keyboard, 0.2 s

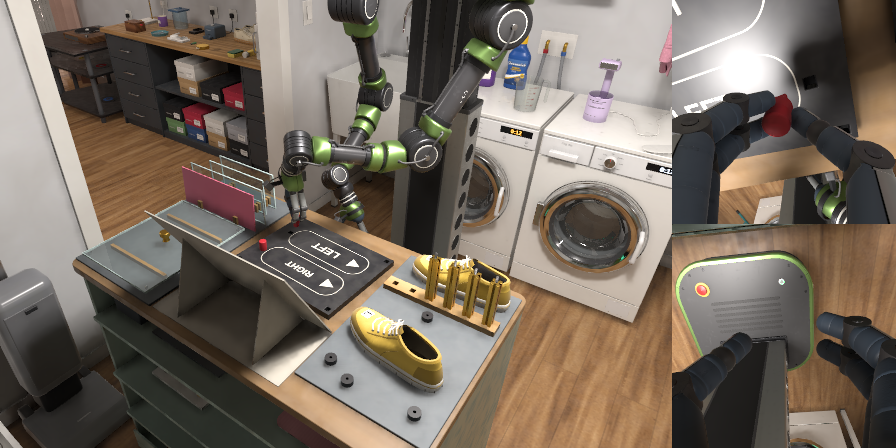R 54 1041 1476, 0 100 0, -81 -1 58, 50, tips 0 -34 146, 12 33 146, -12 33 146. L -117 802 1255, 5 99 -10, -44 11 89, 10, tips 0 12 144, 12 -15 146, -12 -15 146. Base. Camera 1748, 0 55 83, 100 0 0

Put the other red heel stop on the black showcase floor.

L> a11 f13 w9 e3 x10
